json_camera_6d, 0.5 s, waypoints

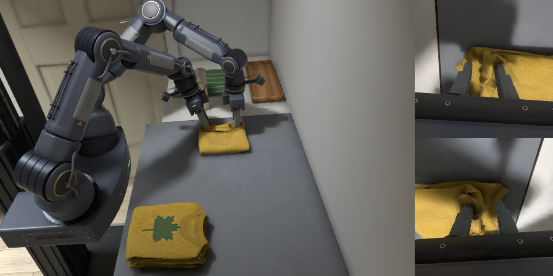R -7 -60 1259, 38 73 56, -6 -59 81, 35. L 103 -64 1250, 8 79 61, 7 60 -80, 35. Base. Camera 1538, -8 -79 -61
{"right": {"position": [-0.007, -0.060, 1.259], "rotation": [-0.922, 0.342, 0.181, -0.060, -0.589, 0.806], "gripper": 0.035}, "left": {"position": [0.103, -0.064, 1.250], "rotation": [0.995, -0.104, 0.003, 0.066, 0.602, -0.796], "gripper": 0.035}, "base": [0.000, 0.000, 0.000]}

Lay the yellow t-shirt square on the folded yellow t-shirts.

{"right": {"position": [-0.013, -0.075, 1.254], "rotation": [-0.922, 0.342, 0.181, -0.061, -0.590, 0.805], "gripper": 0.035}, "left": {"position": [0.102, -0.083, 1.251], "rotation": [0.995, -0.097, -0.002, 0.055, 0.582, -0.811], "gripper": 0.035}, "base": [0.000, 0.000, 0.000]}
